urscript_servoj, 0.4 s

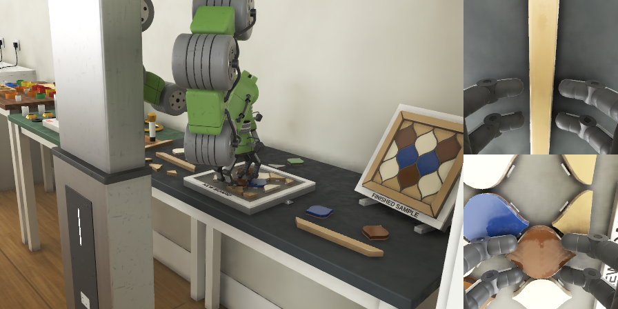R joints -35 -57 62 101 129 135 -16, 256 -74 27, 0 0 -100, -100 -1 0, 39, tips 18 -28 130, 18 26 131, -18 26 131, -18 -27 131. L joints -3 -7 57 51 135 126 -133, 518 178 6, 0 0 -100, -1 -100 0, 31, tips 19 24 131, 18 -24 131, -18 -23 131, -18 23 131. Torso joints 745. Base. Camera -559 -920 463, 65 70 -29, 74 -68 3
servoj([-0.6124, -0.9971, 1.0886, 1.7698, 2.2597, 2.3615, -0.2824]) # right
rq_move(177) # right
set_thumb([0.018, -0.028, 0.130]) # right
set_index([0.018, 0.026, 0.131]) # right
set_middle([-0.018, 0.026, 0.131]) # right
set_ring([-0.018, -0.027, 0.131]) # right
servoj([-0.0447, -0.1249, 0.9967, 0.8959, 2.3605, 2.2036, -2.3158]) # left
rq_move(192) # left
set_thumb([0.019, 0.024, 0.131]) # left
set_index([0.018, -0.024, 0.131]) # left
set_middle([-0.018, -0.023, 0.131]) # left
set_ring([-0.018, 0.023, 0.131]) # left
set_torso([0.745])
set_base([0.000, 0.000, 0.0000])

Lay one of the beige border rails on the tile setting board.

servoj([-0.6116, -0.9967, 1.0868, 1.7703, 2.2611, 2.3598, -0.2820]) # right
rq_move(168) # right
set_thumb([0.018, -0.031, 0.130]) # right
set_index([0.018, 0.029, 0.131]) # right
set_middle([-0.018, 0.029, 0.131]) # right
set_ring([-0.018, -0.030, 0.131]) # right
rq_move(217) # left
set_thumb([0.019, 0.020, 0.130]) # left
set_index([0.018, -0.016, 0.130]) # left
set_middle([-0.018, -0.015, 0.131]) # left
set_ring([-0.018, 0.015, 0.131]) # left
